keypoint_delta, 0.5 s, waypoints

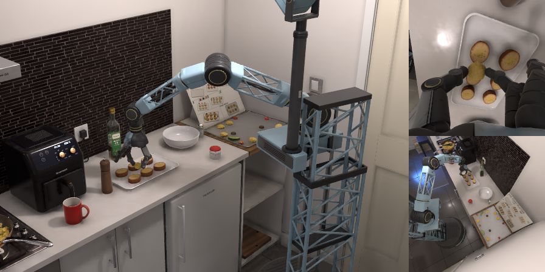R -327 1257 2402, 0 100 1, -87 0 49, 36, tips 0 -31 176, 30 111 168, 0 28 178, -30 111 167. Camera 1354, 0 42 91, 100 0 0

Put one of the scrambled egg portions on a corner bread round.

R479533479485499506510499492t500503499i500500500m500495499r500500500
